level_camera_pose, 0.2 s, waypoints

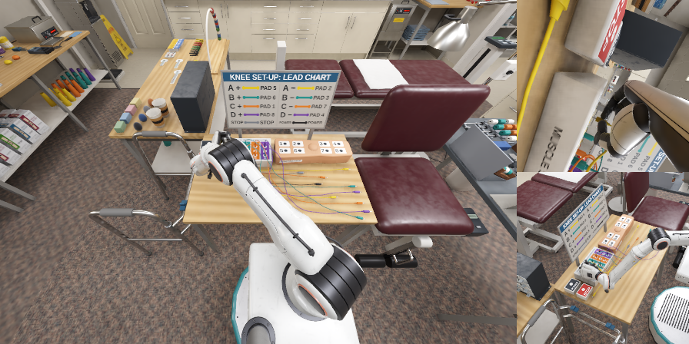R -122 774 757, 83 28 49, -51 1 86, 0, tips 25 54 154, 26 80 157, 9 64 89, -15 62 79, -32 60 72. Base. Head 0 54. Camera 864, 0 81 58, 100 0 0
R469694439583528549449501586000t500500500i500500500m500500500r500500500l500500500 B500500500 E500500

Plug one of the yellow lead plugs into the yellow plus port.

R470694439583529548449501586000t502517491i504483490l501499500
